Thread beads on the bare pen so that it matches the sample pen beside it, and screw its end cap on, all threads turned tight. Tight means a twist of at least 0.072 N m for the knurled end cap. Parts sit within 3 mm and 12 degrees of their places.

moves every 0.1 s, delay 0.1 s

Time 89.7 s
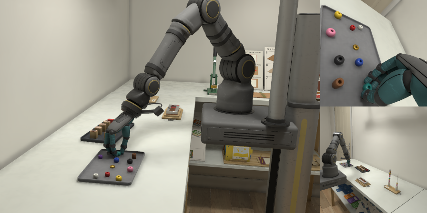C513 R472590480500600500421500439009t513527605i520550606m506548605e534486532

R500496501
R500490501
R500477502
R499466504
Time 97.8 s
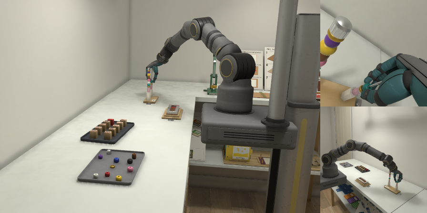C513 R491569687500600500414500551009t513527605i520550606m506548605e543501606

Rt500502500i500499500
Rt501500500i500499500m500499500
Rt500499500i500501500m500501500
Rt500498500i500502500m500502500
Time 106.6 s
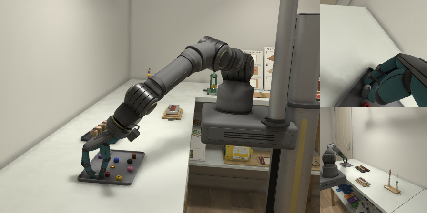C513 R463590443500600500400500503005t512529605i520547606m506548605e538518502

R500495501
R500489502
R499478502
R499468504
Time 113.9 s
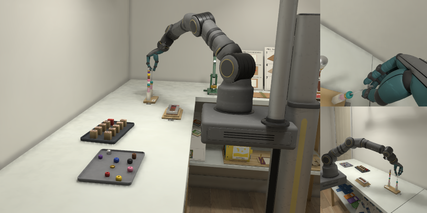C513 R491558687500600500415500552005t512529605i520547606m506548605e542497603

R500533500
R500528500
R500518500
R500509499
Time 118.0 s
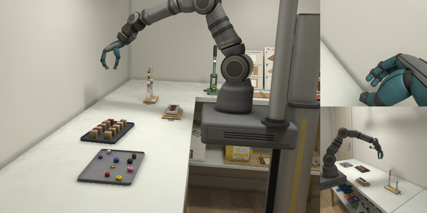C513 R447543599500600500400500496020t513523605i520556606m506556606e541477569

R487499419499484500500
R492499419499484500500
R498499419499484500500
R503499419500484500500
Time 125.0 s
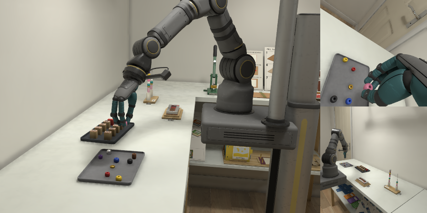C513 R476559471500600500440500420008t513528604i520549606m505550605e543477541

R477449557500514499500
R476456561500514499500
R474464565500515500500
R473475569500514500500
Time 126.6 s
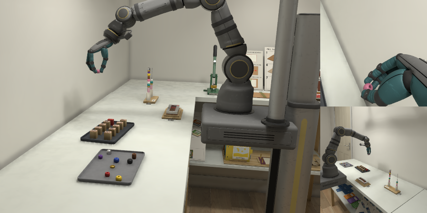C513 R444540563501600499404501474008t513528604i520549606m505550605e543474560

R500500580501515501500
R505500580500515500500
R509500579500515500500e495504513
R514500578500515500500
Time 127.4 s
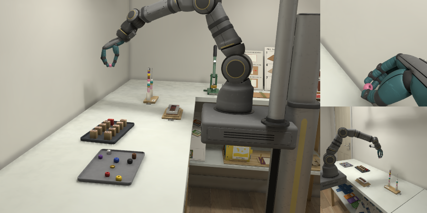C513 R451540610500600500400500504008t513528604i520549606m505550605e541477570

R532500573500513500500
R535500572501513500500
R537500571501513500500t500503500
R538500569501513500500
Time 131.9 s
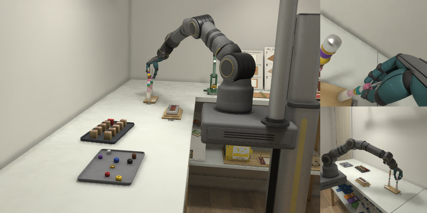C513 R491564687500600500415500552009t513528605i520550606m505550606e542499604

hold
Rt500503499i500498499
Rt500501500i500499500m500499500
Rt500499500i500501500m500501500
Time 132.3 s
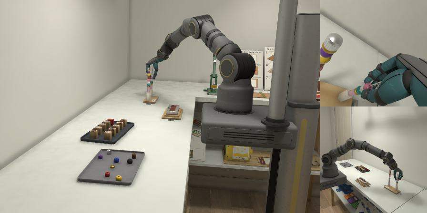C513 R491564687500600500415500552009t513528605i520550606m505550606e542499604

Rt500498500i500501500m500502500
Rt500498500i499502500m500502500
Rt500497500i499503500m500503500
Rt500495500i500506500m500505500
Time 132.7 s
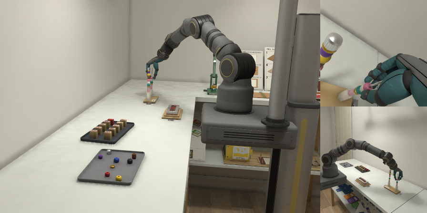C513 R491564687500600500415500552013t513526605i520552606m505552606e542499604

Ri500504499m500503499
Rt500498499
hold
R499497499
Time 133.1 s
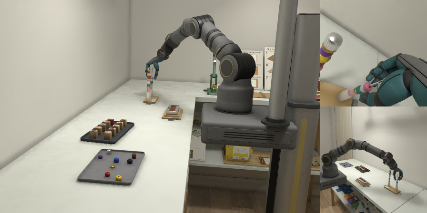C513 R491564687500600500415500552020t513523604i520556605m505556605e542499604

R499488499i500499500
R499474499
R499456499
R497445495t500501500i500499500m500499500e499488490
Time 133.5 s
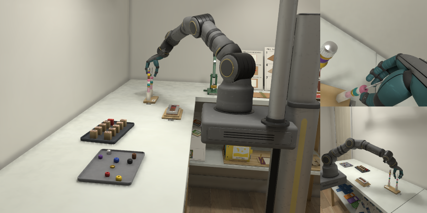C513 R491556687500600500415500552020t513523604i520555605m505556605e542497603

R488449480500497500500t500502500e497481481
R478461463500494500500t500501500i500499500
R468477448500492500500t500501500m500499500
R464489441500491500500t500501500i500499500m500499500
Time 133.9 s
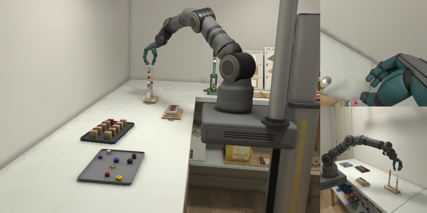C513 R485544678500600500412500548018t513524604i520554605m505555605e541490596

R462496437499490500500t500500501
R461499436499490500500t500502500i500499500m500499500
R461499436499490500500t500500501i500501500m500501500
R461500436500490500500i500501500m500501500
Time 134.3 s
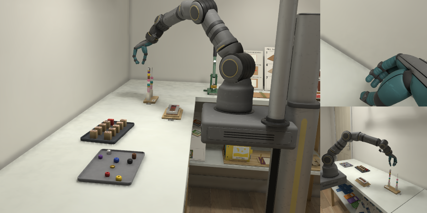C513 R473543658500600500408500538016t513525604i520554605m505554605e541483586

R461499436500490500500t500499500
R462499436500490500500
R463499435499490500500
R465500434499490500500
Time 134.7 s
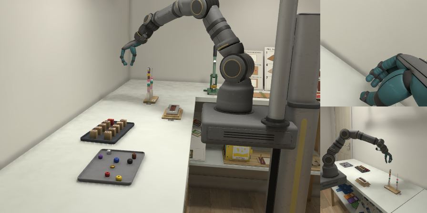C513 R461543637500600500404500528018t513524604i520555605m505555605e540479577

R467500433500490500500
R470500431500490500500
R474499430500490500500
R478499429500489500500
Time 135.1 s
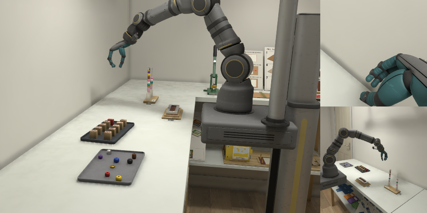C513 R451543616500600500402500518018t513524604i520555605m505555605e540477571

R483499428500489500500
R487500427499489500500
R492500426499489500500
R497500426499489500500
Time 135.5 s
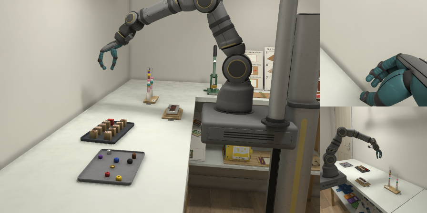C513 R446543590500600500400500504018t513524604i520555605m505555605e543475564

R503500426500488500500
R508499427500488500500
R513499428500488500500
R518500429500489499500
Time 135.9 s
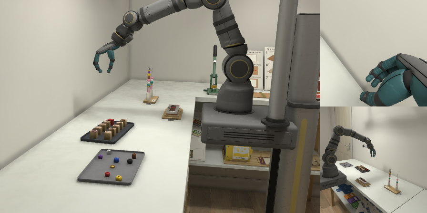C513 R448543569499600500400499493018t513524604i520555605m505555605e548472559

R522500430500489499500
R525500430499489499500
R526500431499490500500
R527500431499490500500
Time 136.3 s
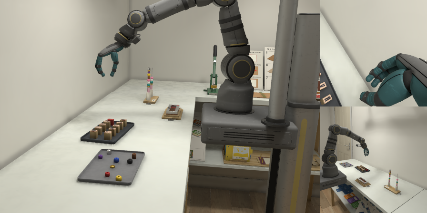C513 R456543546500600500402500481018t513524604i520555605m505555605e555470556

R527501432500490500500
R527503432500490500500
R527509432500490499500
R527515433500489499500
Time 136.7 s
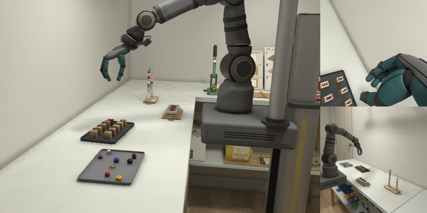C513 R464544525499600500404500471018t513524604i520555605m505555605e560469554

R525523435500489500500
R525530438500489500500
R523536441499490500500
R523540443499490500500
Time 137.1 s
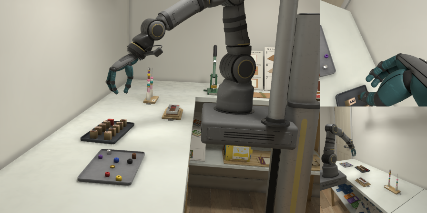C513 R472552504500600501408500460018t513524604i520555605m505555605e557470551

R522543444499490500500
R522544444499490500500
R521544446499490500500
R520544450500490500500
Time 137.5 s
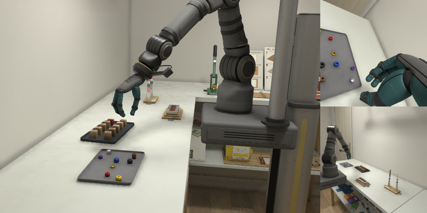C513 R479566486500600500413500450018t513524604i520555605m505555605e551473542

R516540463500492500500
R510534476
R505523489
hold
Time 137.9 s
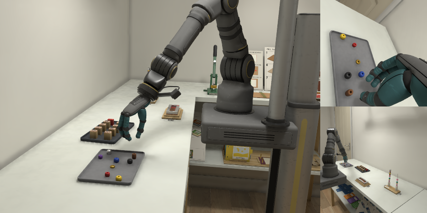C513 R484578476500600501417500444018t513524604i520555605m505555605e548478531

hold
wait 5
R500499502
hold
hold
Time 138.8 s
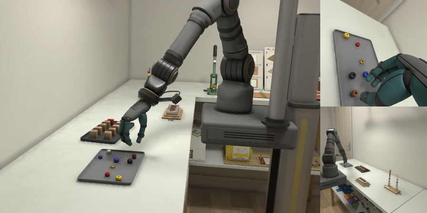C513 R484579476500600500417500444018t513524604i520555605m505555605e548478530

hold
R500507501
R501515501
R501522501
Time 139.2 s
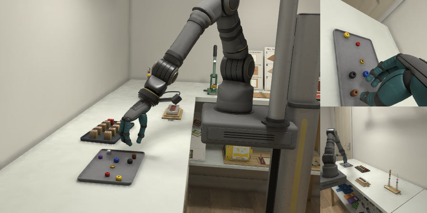C513 R484581476500600500417500444018t513524604i520555605m505555605e548479529

R501525501
R500523501
R500518501
R500511501
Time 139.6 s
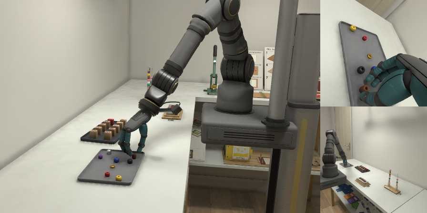C513 R484588476500600500417500444018t513524604i520555605m505555605e548483523

R500505501
hold
Rt500503500i500498500m500498500
Rt500505500i500496500m500495500
Ri500496500
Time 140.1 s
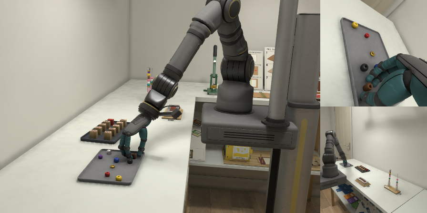C513 R484590476500600500417500444016t513525604i520554605m505554605e548484522

Rt500505500i500495500m500495500
Rt500504500i500495500m500495500
Rt500504500i500495500m500495500
Rt500499500i500500499m500495500
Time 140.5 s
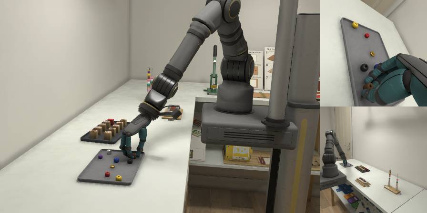C513 R484590476500600500417500444006t513529605i520549606m505548606e548484522

Rt500504499i499498499m500499499
Rt501506498
Rt501507498i500497500
Rm500499499
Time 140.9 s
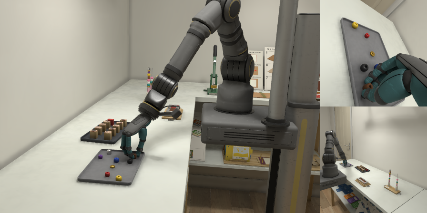C513 R484590476500600500417500444005t513530604i520549606m505547605e548484522

Ri500496499
Rt500504499
hold
hold
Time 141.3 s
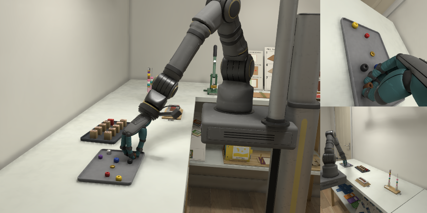C513 R484590476500600500417500444004t513530604i521548606m505547605e548484522

R500495501
R500489501
R500478502
R498467505
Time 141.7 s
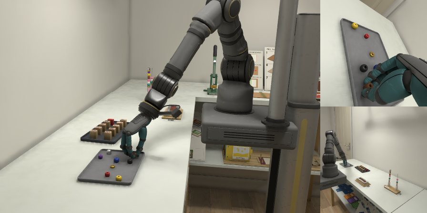C513 R484587476500600500417500444004t513530605i521548606m505547605e548482524

R495456513499502500500
R491448524500504500500
R487445535500507500500
R483445544500509499500
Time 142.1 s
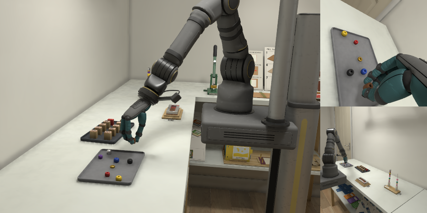C513 R482572482499600500415499447004t513530605i521548606m505547605e550475537

R482446549500509499500
R481446551500509499500
R481448552500509500500
R480450553500510500500
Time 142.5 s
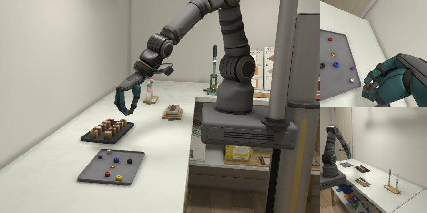C513 R477557495500600499411500455004t513530605i521548606m505547605e556470549

R478456557500510500500
R476463561500511499500
R475473565500511499500
R473482568500511500500
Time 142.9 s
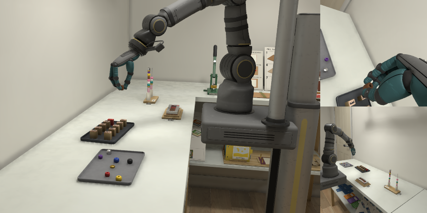C513 R470544513500600499406500466004t513530605i521548606m505547605e561469554

R473490570500510500500
R472495571500510500500
R473499572501510500500
R472500572501510500500
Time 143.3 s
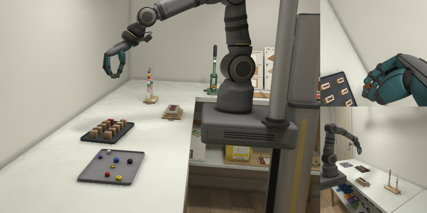C513 R460540538500600499402500478004t513530605i521548606m505547605e559469556

R473500572501510500500
R474500573500511500500
R477500573500511500500t502505499i499496499m500499500e476507506
R480500574500511501500
